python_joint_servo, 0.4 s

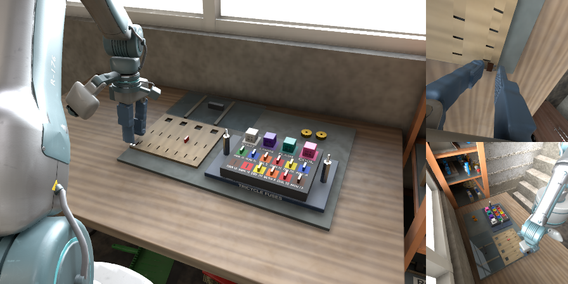R joints -28 43 95 7 51 -67, 505 276 45, -19 1 -98, -98 1 19, 26. Torso joints 144. Base. Camera -29 -254 559, 71 37 -60, 44 -90 -4
arm.servo_j([-0.482, 0.742, 1.665, 0.127, 0.895, -1.169])
arm.gripper.move(0.026)
torso.move(0.144)
base.move(0.000, 0.000, 0.000)

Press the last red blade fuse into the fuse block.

arm.servo_j([-0.482, 0.707, 1.631, 0.112, 0.982, -1.230])
